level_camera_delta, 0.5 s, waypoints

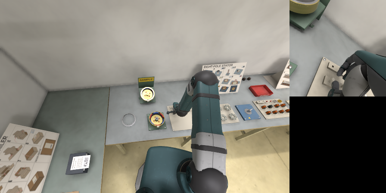R 257 922 492, 0 100 0, 15 0 99, 7, tips 17 31 107, 18 62 108, 6 43 74. Base. Head 14 55. Camera 1758, 0 82 57, 100 0 0

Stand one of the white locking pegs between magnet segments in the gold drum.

R497511501500499500499t500502500i500498500m500500500 B500500500
